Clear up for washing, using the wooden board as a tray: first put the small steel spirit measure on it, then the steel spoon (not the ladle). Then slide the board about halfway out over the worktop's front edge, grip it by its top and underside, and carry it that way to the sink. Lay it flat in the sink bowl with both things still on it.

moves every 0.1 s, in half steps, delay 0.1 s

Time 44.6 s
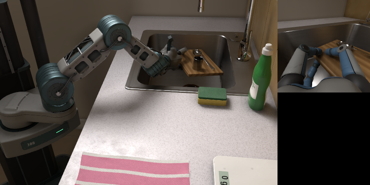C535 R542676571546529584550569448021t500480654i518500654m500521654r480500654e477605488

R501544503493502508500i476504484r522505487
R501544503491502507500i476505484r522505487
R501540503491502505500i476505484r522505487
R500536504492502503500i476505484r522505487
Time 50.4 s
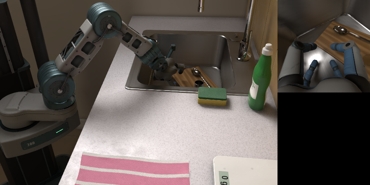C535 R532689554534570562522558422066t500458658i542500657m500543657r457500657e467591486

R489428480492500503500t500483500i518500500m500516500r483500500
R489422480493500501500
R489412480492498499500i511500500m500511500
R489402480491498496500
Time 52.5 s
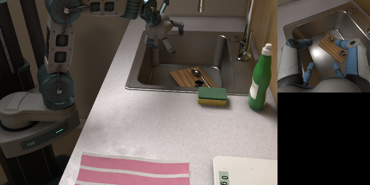C535 R526639543537576553527546415099t500441658i559500657m500559657r441500657e441575475

done
